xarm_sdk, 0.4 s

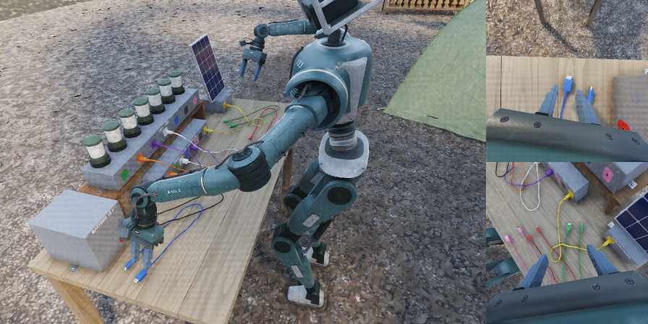R 417 -310 227, 20 43 -88, 91 -42 0, 75. L 449 642 58, 8 37 -92, 98 -21 0, 34. Base. Camera -26 1058 813, 27 -75 -61, -95 -31 -5
right.set_servo_cartesian([416.9, -310.1, 226.9, -179.9, -28.3, 64.9])
right.set_gripper_position(578)
left.set_servo_cartesian([448.7, 642.1, 57.9, 179.8, -22.5, 78.1])
left.set_gripper_position(264)
base.move(0.0, 0.0, 0.0)

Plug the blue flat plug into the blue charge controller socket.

right.set_servo_cartesian([417.0, -310.3, 227.0, -179.9, -28.3, 64.9])
left.set_servo_cartesian([449.6, 642.6, 53.8, 180.1, -22.1, 77.9])
base.move(-0.2, 0.0, 0.0)
